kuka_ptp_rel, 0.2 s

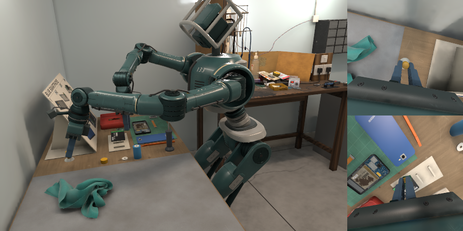R joints 111 -1 -112 77 -63 75 93, 459 61 60, 0 0 -100, 39 92 0, 6. L joints 89 31 -83 59 -105 77 30, 674 248 63, 36 1 -93, 1 -100 0, 16. Torso joints 260. Base. Camera 499 1144 480, -21 -92 -33, -97 24 -4

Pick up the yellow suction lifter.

R: PTP_REL {A1 0.57, A2 7.67, A3 1.00, A4 9.96, A5 -2.92, A6 -0.41, A7 -13.75}
R: GRIP(0.0)
L: PTP_REL {A1 -0.13, A2 7.58, A3 0.01, A4 15.93, A5 -0.67, A6 2.64, A7 8.15}
L: GRIP(0.4)
